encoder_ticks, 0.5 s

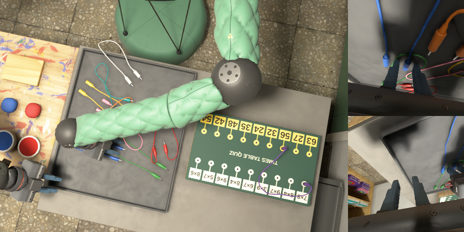R joints 100 52 -110 90 -62 52 135, 887 -289 111, 17 50 -85, -95 32 0, 26. L joints 97 2 -115 86 -96 95 -25, 768 -114 22, 17 50 -85, -95 31 -1, 26. Torso joints 579. Base. Camera 801 86 1137, -13 0 -99, -1 100 0
3185,2644,796,3077,1344,2643,3588,26,3155,2076,741,3030,961,3126,1764,26,579,0,0,2048

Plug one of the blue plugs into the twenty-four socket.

3185,2644,796,3076,1344,2644,3587,26,3153,2075,740,3029,961,3125,1764,0,579,0,0,2048
